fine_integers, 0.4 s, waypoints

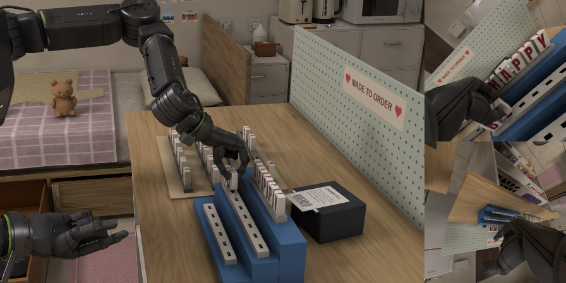R 454 -297 225, 94 22 25, 2 70 -71, 29, tips 12 11 104, 12 68 105, 5 37 62, -9 34 56, -18 33 50. L 589 127 114, 15 5 -99, -94 -30 -16, 10, tips 13 -29 104, 20 -51 105, 5 -51 104, -8 -36 47, -18 -35 43. Base. Camera 650 -930 627, -9 92 -38, 99 10 1
45355,-29716,22501,-6716,11509,-4995,2888,1231,1081,10431,1247,6775,10541,528,3682,6236,-851,3386,5553,-1835,3284,5015,58871,12679,11444,-24318,17746,-1391,979,1250,-2881,10418,1958,-5109,10491,514,-5133,10437,-847,-3552,4675,-1836,-3514,4286,0,0,0

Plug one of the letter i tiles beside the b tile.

45357,-29714,22494,-6714,11507,-4994,2913,1236,1078,10432,1250,6793,10542,530,3687,6172,-856,3403,5506,-1816,3280,5018,58870,12639,10845,-24316,17747,-1395,0,1355,-4016,10037,1913,-4599,10304,491,-4677,10266,-869,-3528,4690,-1801,-3516,4278,-8,12,1
